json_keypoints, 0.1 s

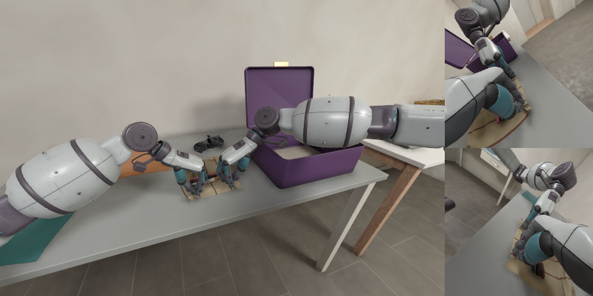R 717 -187 830, 0 9 -100, -2 100 9, 0, tips 16 57 151, 31 61 154, 4 69 156. L 715 -50 823, 0 -8 -100, -2 100 -8, 0, tips 20 -54 151, 30 -66 154, 6 -61 152. Base. Head -16 28. Camera 278 -25 1215, 85 -24 -47, -28 -96 0
{"right": {"points": [716.2, -198.5, 949.4, 716.9, -197.4, 828.9, 716.5, -177.5, 830.8], "thumb": [16.3, 56.6, 151.1], "index": [31.0, 60.8, 153.9], "middle": [4.1, 69.0, 156.0]}, "left": {"points": [714.5, -41.4, 942.8, 714.7, -40.5, 822.4, 715.1, -60.5, 823.9], "thumb": [19.9, -54.1, 151.0], "index": [29.7, -65.8, 154.1], "middle": [5.9, -61.3, 151.7]}, "base": [0.0, 0.0, 0.000], "head": [-0.281, 0.485]}

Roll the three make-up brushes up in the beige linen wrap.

{"right": {"points": [719.4, -198.4, 953.4, 720.4, -214.3, 831.4, 719.3, -160.4, 836.4], "thumb": [20.3, 30.6, 153.1], "index": [31.0, 86.8, 154.9], "middle": [4.1, 86.0, 155.0]}, "left": {"thumb": [24.5, -72.1, 143.2], "index": [28.9, -50.3, 147.5], "middle": [6.6, -59.2, 150.6]}, "base": [0.0, 0.1, 0.000]}
